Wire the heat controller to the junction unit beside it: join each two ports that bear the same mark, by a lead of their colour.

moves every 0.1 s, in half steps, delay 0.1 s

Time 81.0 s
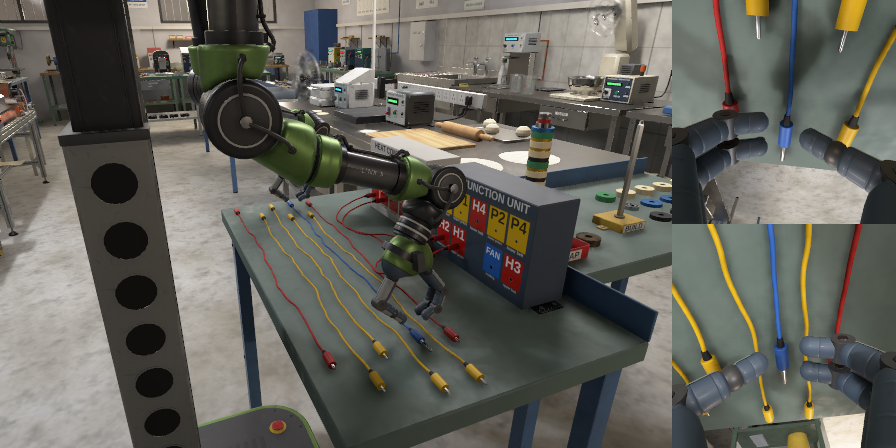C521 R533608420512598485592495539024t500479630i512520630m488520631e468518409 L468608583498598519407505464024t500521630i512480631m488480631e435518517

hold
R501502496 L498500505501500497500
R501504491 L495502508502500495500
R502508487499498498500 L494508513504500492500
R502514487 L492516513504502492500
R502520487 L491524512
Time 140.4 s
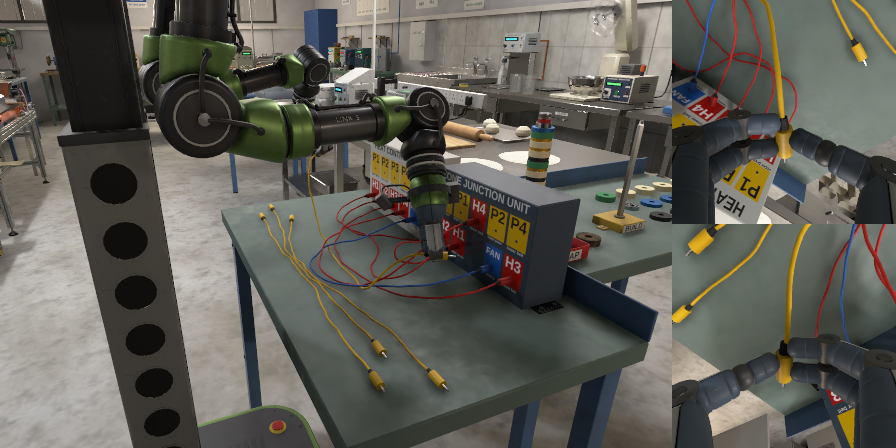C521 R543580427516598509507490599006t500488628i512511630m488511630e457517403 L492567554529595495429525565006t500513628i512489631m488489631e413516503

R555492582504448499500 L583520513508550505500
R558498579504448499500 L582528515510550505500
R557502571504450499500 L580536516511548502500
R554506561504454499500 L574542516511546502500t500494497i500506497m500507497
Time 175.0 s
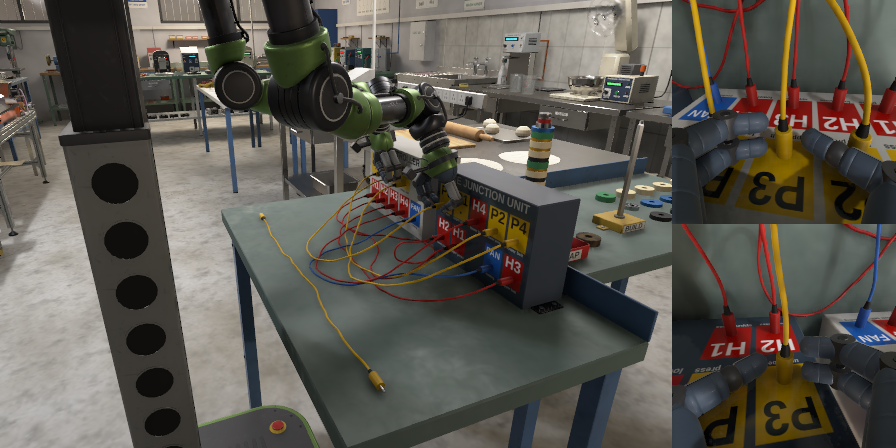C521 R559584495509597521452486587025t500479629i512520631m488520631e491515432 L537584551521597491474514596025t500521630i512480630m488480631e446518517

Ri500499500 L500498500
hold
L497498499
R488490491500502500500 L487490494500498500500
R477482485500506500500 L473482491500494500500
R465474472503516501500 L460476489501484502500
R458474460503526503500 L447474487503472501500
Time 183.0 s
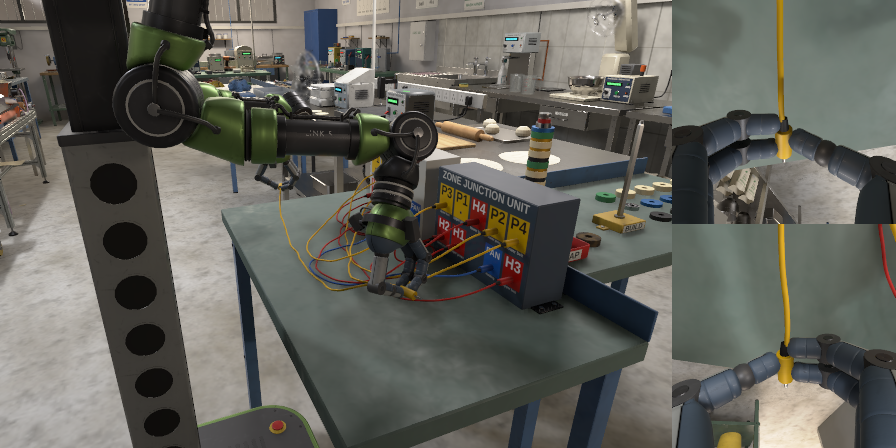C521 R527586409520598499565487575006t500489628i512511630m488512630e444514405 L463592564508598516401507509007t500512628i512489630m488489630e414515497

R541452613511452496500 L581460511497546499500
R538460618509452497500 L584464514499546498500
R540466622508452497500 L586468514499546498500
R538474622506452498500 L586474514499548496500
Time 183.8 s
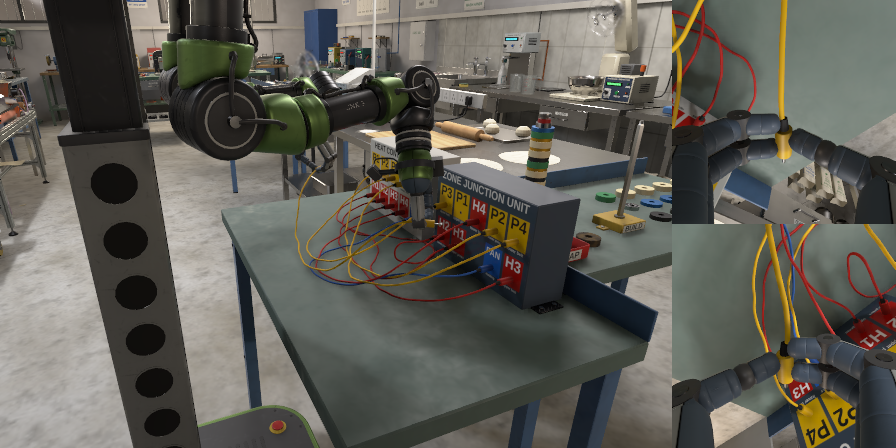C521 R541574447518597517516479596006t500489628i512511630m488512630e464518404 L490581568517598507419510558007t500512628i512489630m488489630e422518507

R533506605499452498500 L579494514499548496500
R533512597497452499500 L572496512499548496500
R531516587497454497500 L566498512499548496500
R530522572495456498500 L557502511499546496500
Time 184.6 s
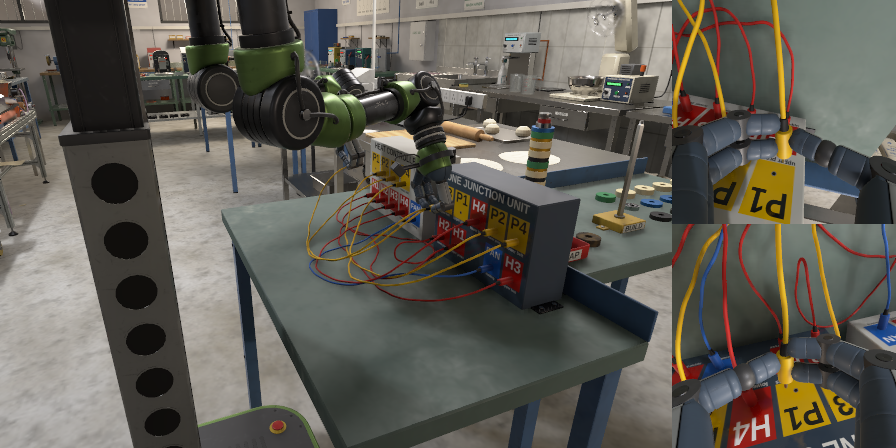C521 R552579476510597520466484593006t500489628i512511630m488512630e481518419 L513581572520598495460513591007t500512628i512489630m488489630e435519515

R509514507499482496500 L511502502499518498500
hold
L502500499
hold
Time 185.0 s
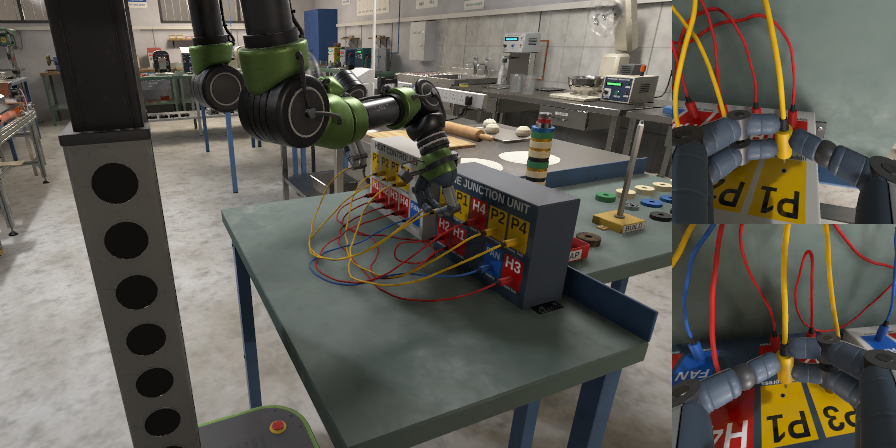C521 R554582479509598520454486588006t500489628i512511630m488512630e482518420 L516582573520598492471514595007t500512628i512489630m488489630e436518516

hold
hold
R504504501t500511493i500492495m500490495 L504504501500502500500t500493496i500506497m500506497
R511508502499500503500t500517487i500486492m500485491 L510508503t500488493i500509495m500510495
R517512505t500520484i500484490m500482489 L515512505500504500500t500486491i500511494m500512493
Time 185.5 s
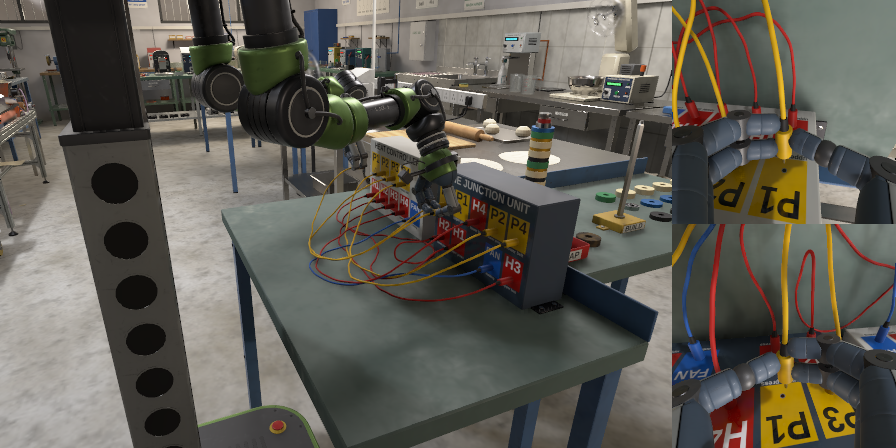C521 R554582479509598520454486588006t500489628i512511630m488512630e482518420 L516582573520598492472514595006t500512628i512489630m488489630e436518516

R521512505499502504500 L519512506i500512494m500513493
R522508507t500517487 L520508508500504500500
R521504505 L519506506i500512493
R517502507 L517502507
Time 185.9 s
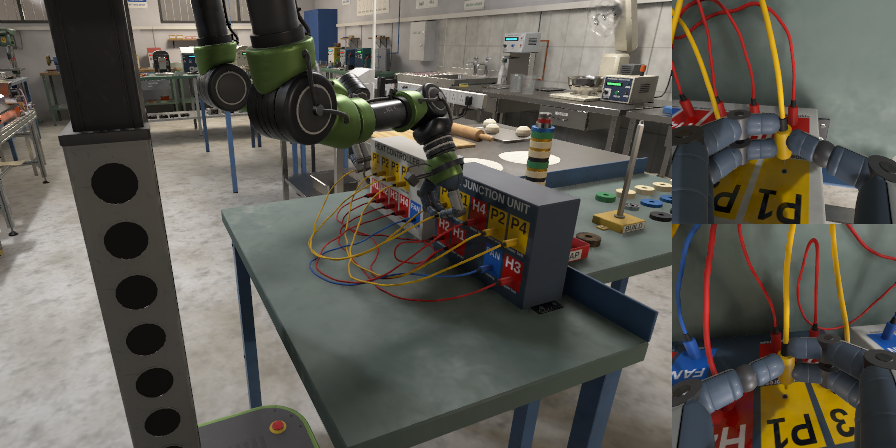C521 R557584480507598519455486588003t500491626i512511630m488512631e485517423 L519584574520598491473514595005t500510626i512489630m488489631e439518518

R515500505 L517500505
R515500505 L515498505
R515498505 L515498505
R517498507 L515498507
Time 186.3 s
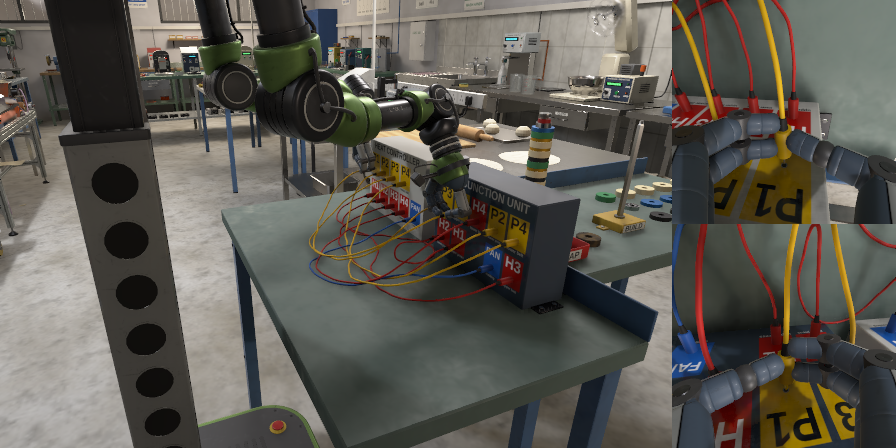C521 R560584481507598519455486588003t500491626i512511630m488512631e488517425 L522585575520598491474514596004t500510626i512489630m488489631e442518519

R517498507 L517498507
R517498507500500500500 L517498507t500487492i500513492m500514492
R520498508 L522498507t500485490i500515491m500516491
R522498509 L522498509t500483488i500516489m500517489
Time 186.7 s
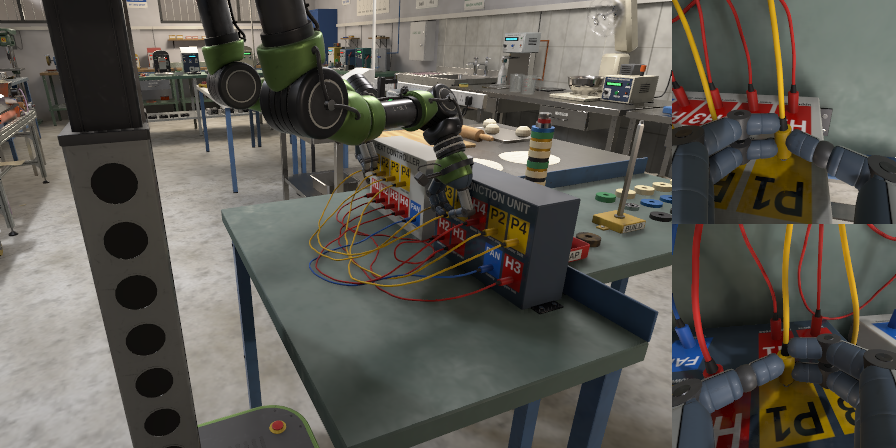C521 R562584482507598519455486588003t500491626i512511630m488512631e490516427 L525584576520598491474514596004t500510626i512489631m488489631e444518521

R525498510 L525498510t500483487i500517488m500518488
R527496511 L527498511i500517489
R533496514 L529498511
R527498511
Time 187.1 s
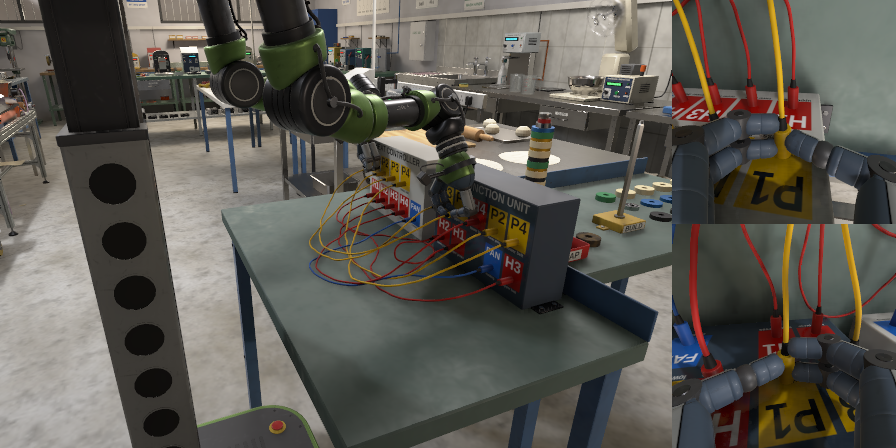C521 R564584482507598519455486588003t500491626i512511630m488512631e491515428 L526584577520598491474514596004t500509625i512489630m488489631e447517522

hold
R515498507 L515498505
R508498504 L507498502
R500498500 L500498500
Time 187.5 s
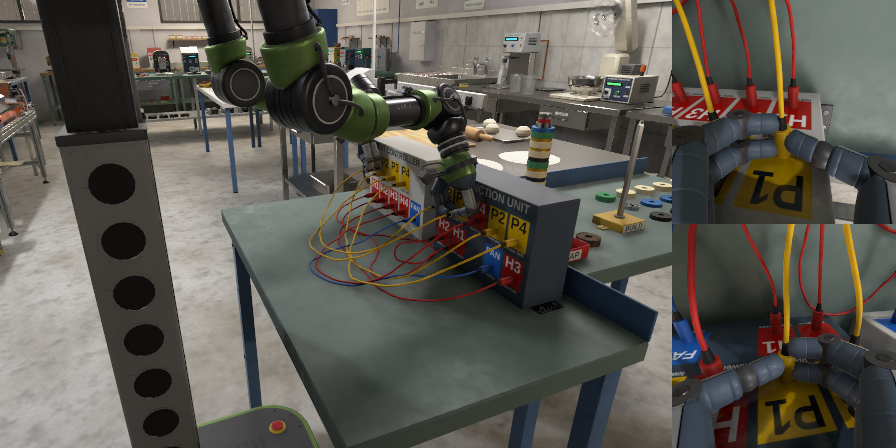C521 R564584482506598519455486588003t500491625i512511630m488512631e492515429 L526584577520598491474514595004t500509625i512489630m488489631e447517522

R497498497 L497498497
R497498497 L497498497
hold
R497498499
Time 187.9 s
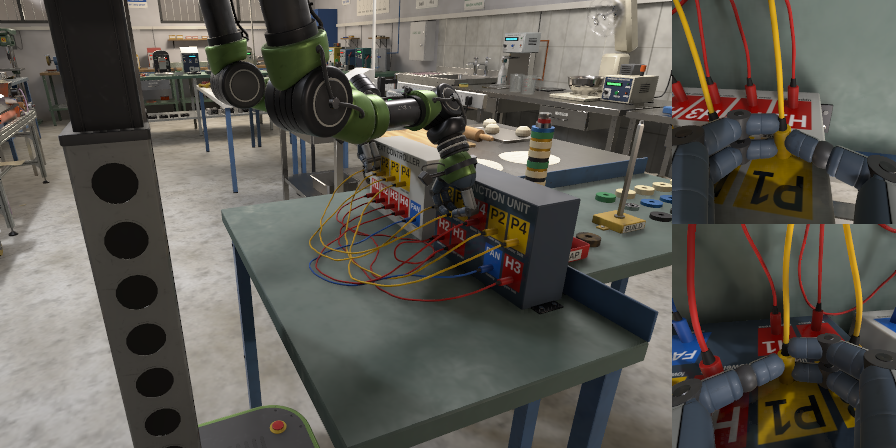C521 R564584482507598519455486588003t500491625i512511630m488512631e491516427 L526584577520598491474514596004t500509625i512489630m488489631e446517521

hold
Lt500484489i500516490m500517489
hold
Lt500483488i500517489m500518488
Lm500518489
Rt500511493i500489493m500488492 Lt500489493i500511493m500512492
Rt500498500i500500498m500499497 Lt500501500i500500497m500501497
Rt500489503i500508500m500507499 Lt500510504i500492500m500493500
Rt500488504i500509501m500508500 Lt500512504i500491500m500491500
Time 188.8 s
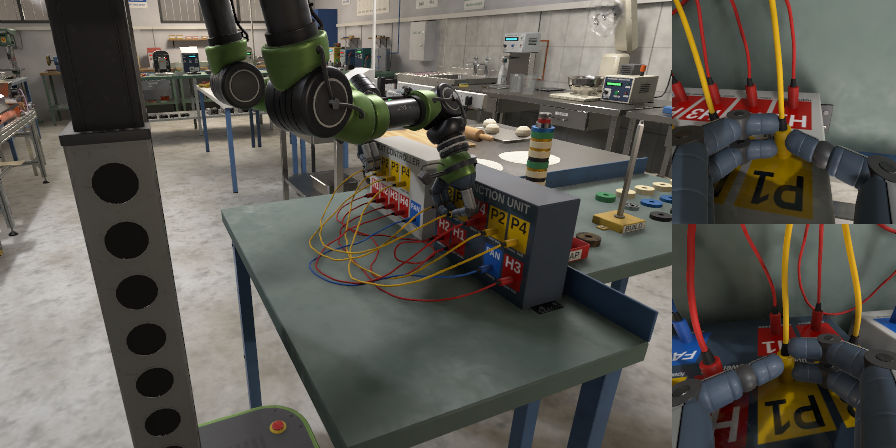C521 R564584482507598519455486588005t500490626i512511630m488513631e490516427 L526584577520598491474514596005t500510626i512488630m488488631e445517521

R499500498t500488504i500509501m500508501 Lt500512504i500492501m500491501
Rt500495502i500504501m500503501 Lt500505501i500496500m500496500
Rt500499500i500501500 L500498500t500501500i500499500
Lt500499500
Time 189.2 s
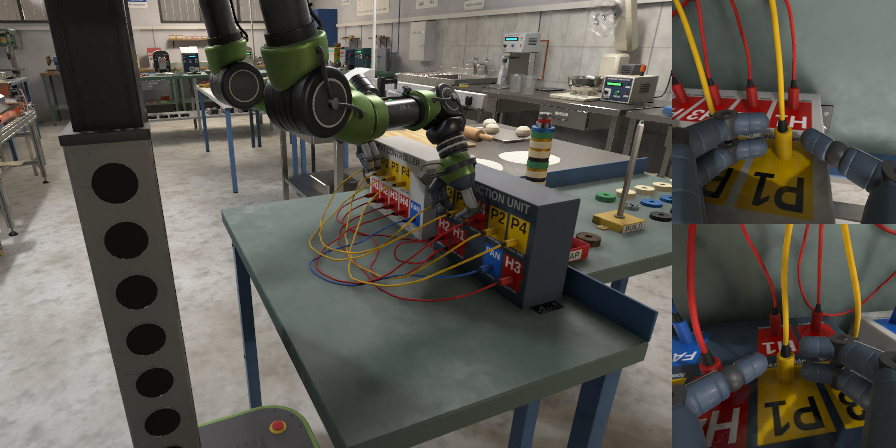C521 R564584482507598519455486588026t500478630i512520631m488520630e490516427 L526584577520598491474514596026t500522630i512480630m488479631e445517521

hold
Rt500501500
L500498500
R497496497 L497496499
R488486491 L487484494
R476472481500498500500 L473470489
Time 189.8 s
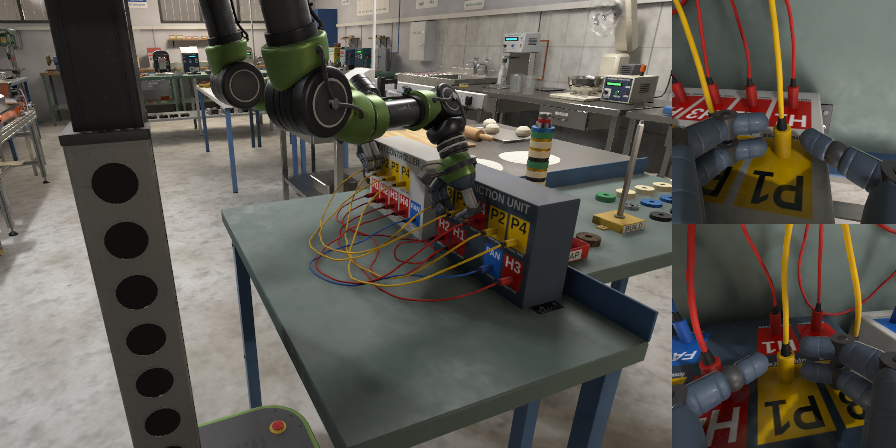C521 R564584482507598519455486588024t500479630i512520631m488520631e490516427 L526584577520598491474514596025t500521630i512480630m488480630e445517521

R463456462500492506500 L452450485499500492500
R452442439499484515500 L437432484496500482500
R451436411500476523500 L423420487492500473500
R454434391499470528500 L419412493490500467500
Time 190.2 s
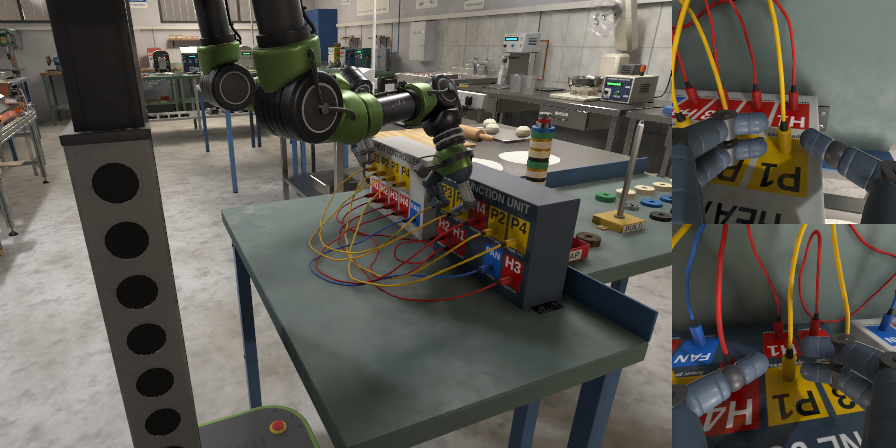C521 R559579478503598519453484587024t500479630i512520631m488520631e486517422 L520578575523597490475516595025t500521630i512480630m488480630e438518517

R462438376498466530500 L420412497490500465500
R470444369498466530500 L424414502492500465500
R475450365499466532500 L427420505492500465500
R476454362499466532500 L431424508492500465500
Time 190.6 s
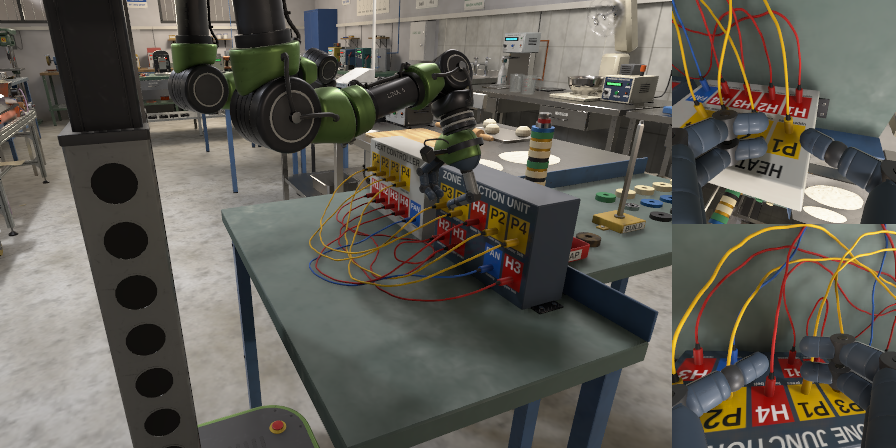C521 R552568459484597518441476577024t500479630i512520631m488520631e479518415 L508564575541590485478525594025t500521630i512480630m488480630e426518507

R479456365498466530500 L433426509491500463500
R480460373498466530500 L438432510490500465500
R485464393497470527500 L447442506490500467500
R487470416498474524500 L457454505492500473500
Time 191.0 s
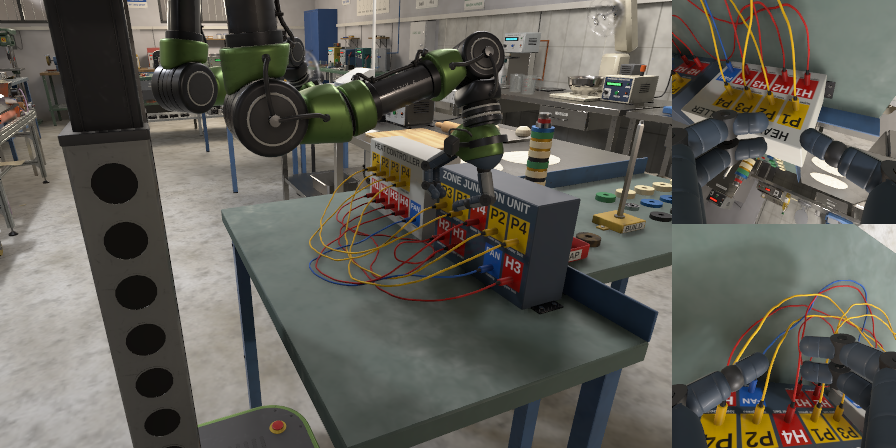C521 R548561437464593513433465565024t500479630i512520631m488520631e476519412 L497551576559579481484534593025t500521630i512480630m488480630e423517498

R490478442498480518500 L469466503494500479500
R491486463498484513500 L477478502496500484500
R494492479 L487486500
R497496491
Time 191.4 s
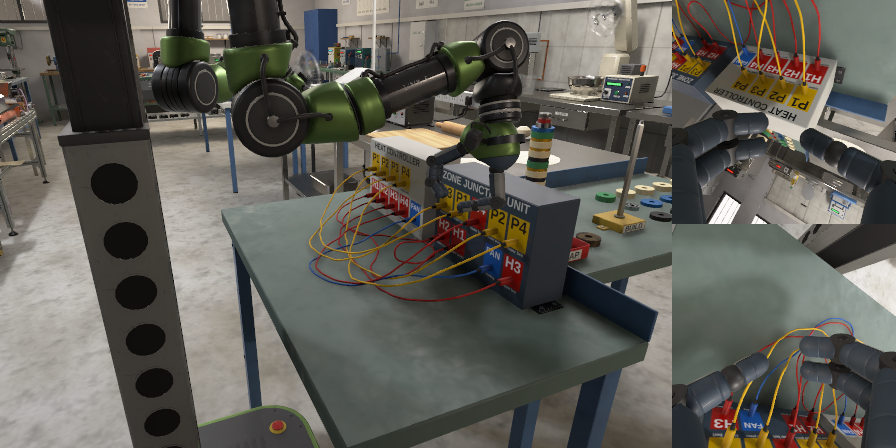C521 R546557425452588507430457557024t500479630i512520631m488520631e478518412 L492545577569569478489540591025t500521630i512480630m488480630e425516494

hold
hold
hold
hold
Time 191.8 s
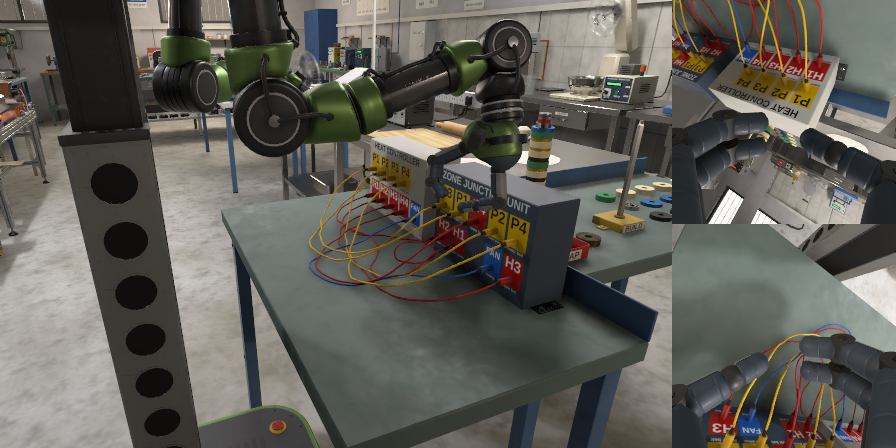C521 R546556424451587506429456555024t500479630i512520631m488520631e478518412 L491544577570568478490540591025t500521630i512480630m488480630e425516493

hold
hold
hold
hold
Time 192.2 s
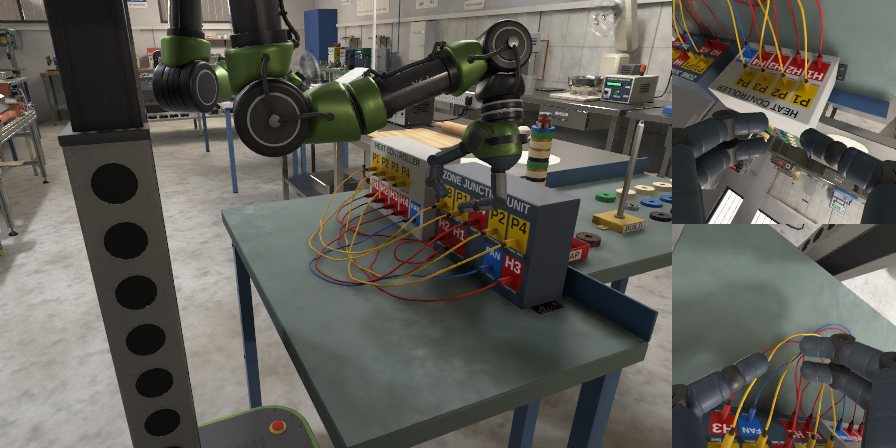C521 R546556424451587506429456556024t500479630i512520631m488520631e478518412 L491544577570568478490540591025t500521630i512480630m488480630e425516493

hold
hold
hold
hold
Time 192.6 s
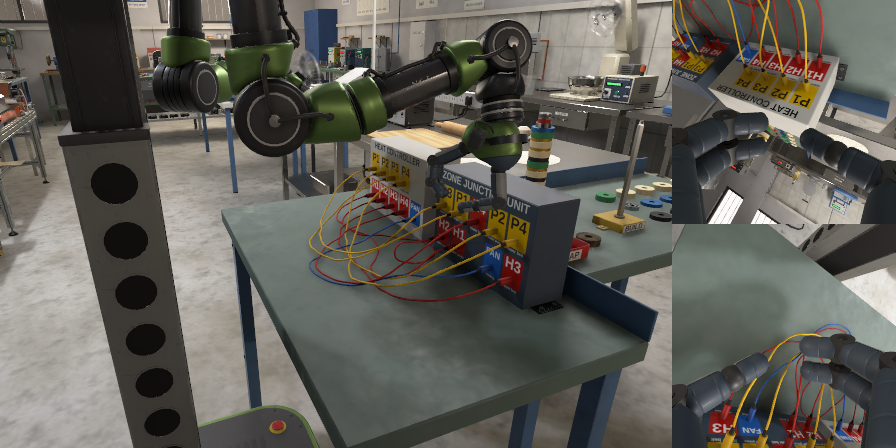C521 R546556424451587506429456556024t500479630i512520631m488520631e478518412 L491544577570568478490540591025t500521630i512480630m488480630e425516493

done
